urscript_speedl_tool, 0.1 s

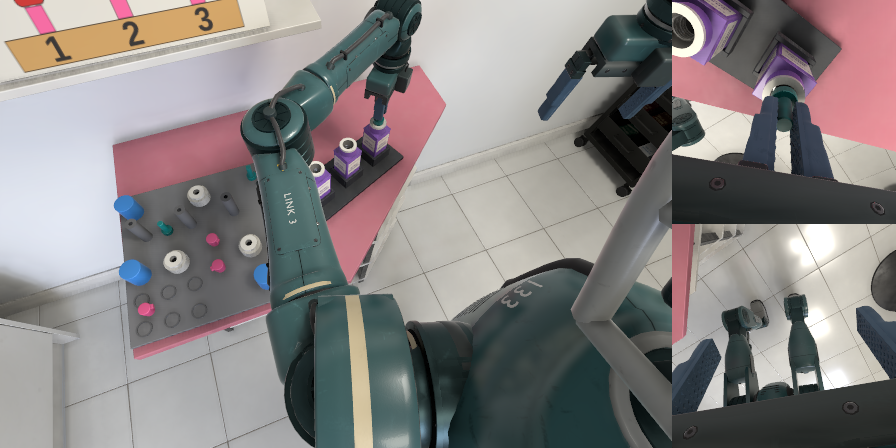R 362 348 352, 0 100 0, 100 0 4, 110. L 103 544 539, 0 100 0, 43 0 90, 12. Base. Camera 705, 1 90 44, 100 -1 0

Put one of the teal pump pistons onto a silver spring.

speedl(in_tool([0.000, 0.000, 0.000, 0.00, 0.00, 0.00]), a=5) # right
rq_move(0) # right
speedl(in_tool([-0.002, 0.000, 0.025, 0.00, 0.00, 0.00]), a=5) # left
rq_move(235) # left
set_base([0.000, 0.000, 0.00])
